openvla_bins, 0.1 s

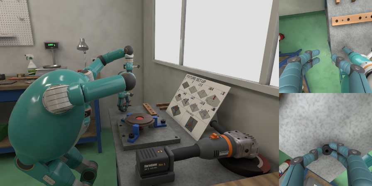R -107 114 1246, 3 97 25, -53 23 -81, 16, tips 0 -15 145, 12 17 146, -12 19 146. L -76 -86 1339, 1 97 26, 6 26 -96, 29, tips 0 23 145, 12 -23 147, -12 -22 146. Base. Camera 455, -1 -97 -26

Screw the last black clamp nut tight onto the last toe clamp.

128 124 117 128 125 127 4 128 128 128 128 128 128 128 128 128 128 128 128 128 128 128 59 128 128 128 128 128 128 128 128 128 128 128 128
